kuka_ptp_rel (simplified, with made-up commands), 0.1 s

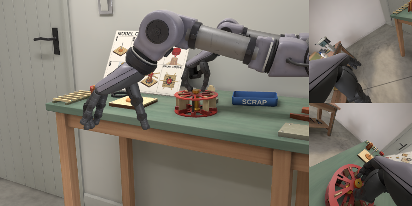R joints 6 7 96 3 -65 7, 518 -317 906, -1 2 -100, 99 -10 -1, 31, tips 15 24 124, 23 70 125, 5 69 125, -11 40 66, -27 38 59. L joints 19 -5 87 -5 -69 0, 589 235 947, 0 0 -100, -100 0 0, 96, tips 15 12 123, 26 -105 124, 5 -106 125, -16 -106 122, -40 -102 103. Torso joints 741. Base. Camera 297 950 1190, 27 -93 -25, -96 -28 -3

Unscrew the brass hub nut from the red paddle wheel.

R: PTP_REL {A1 1.26, A2 -2.86, A3 -2.91, A4 -9.70, A5 -1.88, A6 12.66}
R: GRIP(30.7)
